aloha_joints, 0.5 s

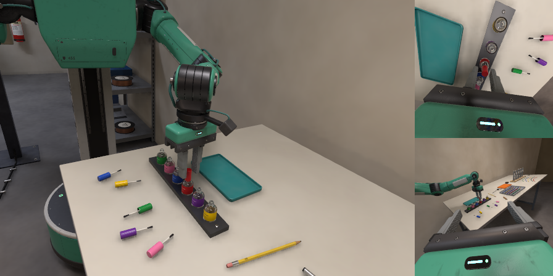R joints -4 36 30 121 -72 67 -46, 492 -359 268, 60 80 -7, 80 -60 1, 110. L joints 66 10 -54 56 -127 100 47, 750 110 75, 0 0 -100, 22 -98 0, 29. Torso joints 623. Camera 1200 -126 411, -76 47 -44, 49 87 9
[1.154, 0.181, -0.942, 0.980, -2.223, 1.748, 0.825, 0.26, -0.063, 0.631, 0.528, 2.114, -1.255, 1.175, -0.801, 1.00, 0.623]

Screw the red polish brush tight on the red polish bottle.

[1.114, 0.150, -0.841, 0.980, -2.328, 1.787, 1.521, 0.26, -0.063, 0.630, 0.527, 2.114, -1.256, 1.175, -0.802, 1.00, 0.623]
